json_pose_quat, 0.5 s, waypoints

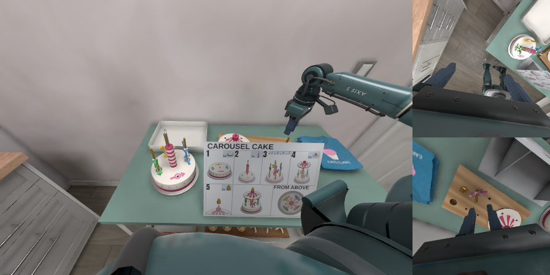R 388 -507 216, -1 1 -100, -30 95 1, 26. L 458 315 538, 0 0 -100, 0 -100 0, 110. Base. Head -22 41. Camera 107 -32 556, 70 -28 -66, -37 -93 0
{"right": {"position": [0.388, -0.507, 0.216], "rotation": [0.004, 0.151, -0.989, -0.005], "gripper": 0.026}, "left": {"position": [0.458, 0.315, 0.538], "rotation": [0.000, 1.000, 0.001, 0.000], "gripper": 0.110}, "base": [0.000, 0.000, 0.000], "head": [-0.383, 0.716]}

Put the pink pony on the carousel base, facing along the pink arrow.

{"right": {"position": [0.384, -0.520, 0.215], "rotation": [0.005, 0.183, -0.983, -0.005]}, "left": {"position": [0.458, 0.316, 0.538]}}
